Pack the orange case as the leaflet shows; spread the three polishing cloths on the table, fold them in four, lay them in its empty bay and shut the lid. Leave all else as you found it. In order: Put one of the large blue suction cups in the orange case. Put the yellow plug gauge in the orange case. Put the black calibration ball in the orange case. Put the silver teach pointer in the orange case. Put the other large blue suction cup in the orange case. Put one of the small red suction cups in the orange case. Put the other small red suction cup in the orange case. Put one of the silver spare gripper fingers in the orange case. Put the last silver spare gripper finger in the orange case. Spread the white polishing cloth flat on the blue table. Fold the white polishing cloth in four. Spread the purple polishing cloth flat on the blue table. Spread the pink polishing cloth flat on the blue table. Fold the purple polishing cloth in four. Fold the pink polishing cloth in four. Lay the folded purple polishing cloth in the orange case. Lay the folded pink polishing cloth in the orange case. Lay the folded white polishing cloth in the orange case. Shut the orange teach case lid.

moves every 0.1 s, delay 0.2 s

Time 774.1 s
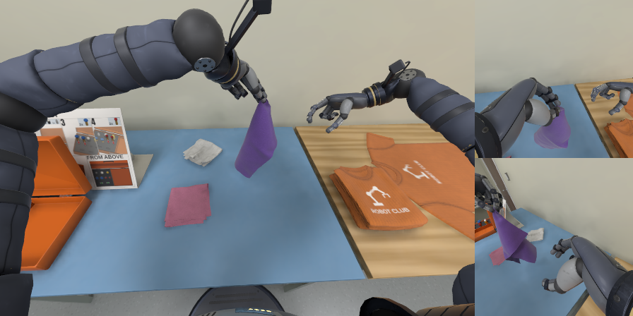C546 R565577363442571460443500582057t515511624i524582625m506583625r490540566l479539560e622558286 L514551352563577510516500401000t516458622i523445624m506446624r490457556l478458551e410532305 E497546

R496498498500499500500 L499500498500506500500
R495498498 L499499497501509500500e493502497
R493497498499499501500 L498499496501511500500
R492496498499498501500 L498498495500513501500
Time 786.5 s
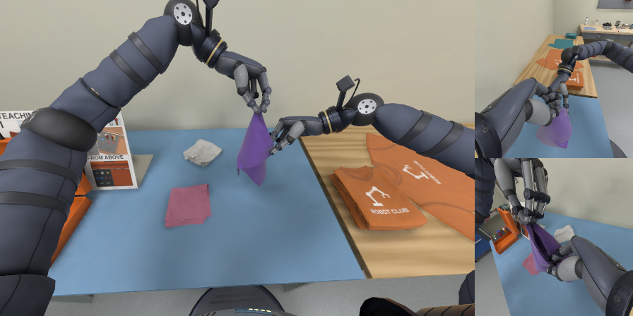C546 R521577332434557452447510584000t516538626i524551626m508552626r490541557l478542552e625558281 L510550337529581449413500451000t516458622i523445624m506446624r490457556l478458551e416549311 E497546

Rr500502499
hold
R499499501 L499499500
R499498502501500499500 L497498501500498499500
R498497505503499498500 L495497502500494499500
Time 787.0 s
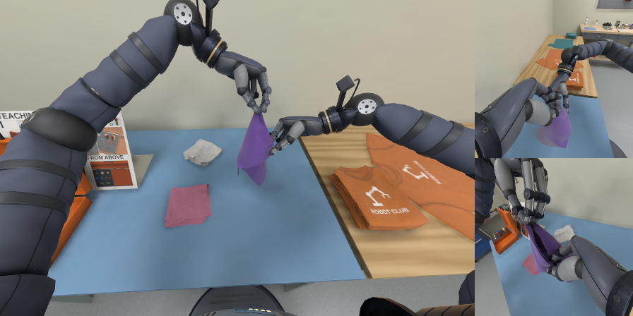C546 R521577332434557452447510584000t516538626i524551626m508552626r490543556l478542551e625558281 L510550337529581449413500451000t516458622i523445624m506446624r490457556l478458551e416549311 E497546

R498496508504498496500 L493497502499491498500
R497494511505498495500 L491496503499489498500
R496493513505498495500 L489496504500488497500
R496493514506497495500 L489496504500487497500
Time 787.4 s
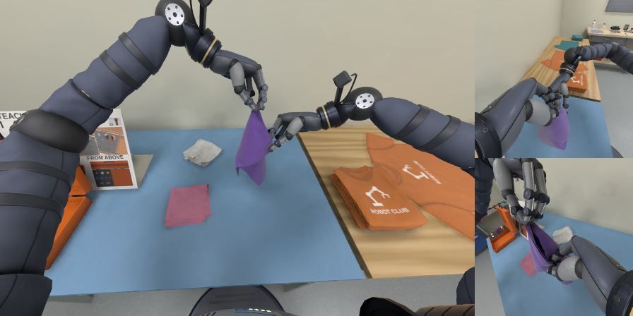C546 R521576335437562453446509584000t516538626i524551626m508552626r490543556l478542551e624557284 L508549338536580451418502443000t516458622i523445624m506446624r490457556l478458551e412549310 E497546

R495493513506497494500 L489496504500486497500
R495492513506497494500 L489496504500486497500
R496493514506497494500 L490496504499486497500e480495488
R496492514506497495500e489490512 L490497504499486497500
